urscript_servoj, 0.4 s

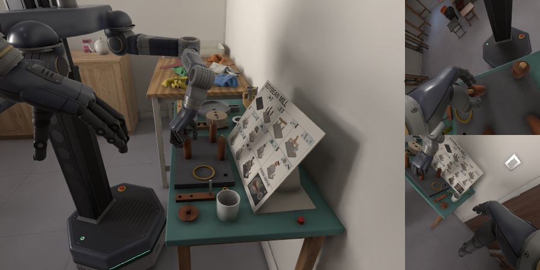R joints 75 90 -42 60 94 -107 -44, 440 -510 1094, 0 0 -100, 82 57 0, 96, tips 15 -12 123, 21 106 124, 4 106 125, -13 107 122, -28 104 102. L joints -2 86 -94 59 109 -84 -89, 458 -66 840, 23 15 -96, 81 52 28, 41, tips 17 -19 125, 24 -76 125, 5 -75 126, -10 -41 61, -21 -40 55. Torso joints 499. Base. Camera 707 -766 1301, -23 83 -51, 97 26 -1
servoj([1.3138, 1.5660, -0.7346, 1.0552, 1.6443, -1.8616, -0.7751]) # right
rq_move(0) # right
set_thumb([0.015, -0.012, 0.123]) # right
set_index([0.021, 0.106, 0.124]) # right
set_middle([0.004, 0.106, 0.125]) # right
set_ring([-0.013, 0.107, 0.122]) # right
set_little([-0.028, 0.104, 0.102]) # right
servoj([-0.0265, 1.4979, -1.6326, 1.0339, 1.9065, -1.4630, -1.5446]) # left
rq_move(145) # left
set_thumb([0.017, -0.019, 0.125]) # left
set_index([0.024, -0.076, 0.125]) # left
set_middle([0.005, -0.075, 0.126]) # left
set_ring([-0.010, -0.041, 0.061]) # left
set_little([-0.021, -0.040, 0.055]) # left
set_torso([0.499])
set_base([0.000, 0.000, 0.0000])

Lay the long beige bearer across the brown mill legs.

servoj([-0.0246, 1.5072, -1.6244, 1.0371, 1.9101, -1.4742, -1.5399]) # left
rq_move(150) # left
set_thumb([0.015, -0.019, 0.125]) # left
set_index([0.024, -0.074, 0.125]) # left
set_middle([0.006, -0.074, 0.126]) # left
set_ring([-0.010, -0.041, 0.065]) # left
set_little([-0.021, -0.040, 0.058]) # left
